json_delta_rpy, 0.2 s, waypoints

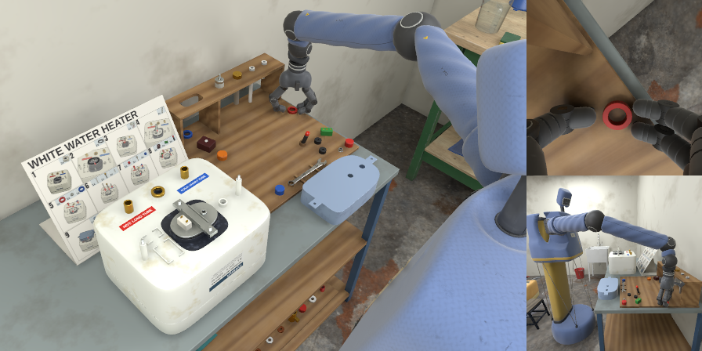R 954 -590 15, 0 0 -100, -60 -80 0, 42, tips 0 -33 159, 15 31 160, -15 32 160. Base. Camera -12 527 1113, 50 -52 -70, -67 -74 7

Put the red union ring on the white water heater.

{"arm": {"position": {"x": -0.2, "y": -0.4, "z": -0.2}, "grip": 0.22, "thumb": {"thumb_x": 0.0, "thumb_y": 6.0, "thumb_z": 0.0}, "index": {"index_x": 0.0, "index_y": -4.1, "index_z": 0.0}, "middle": {"middle_x": 0.0, "middle_y": -4.1, "middle_z": 0.0}}, "base": {"forward": 0.1, "left": -0.2, "turn_left": 0.0}}
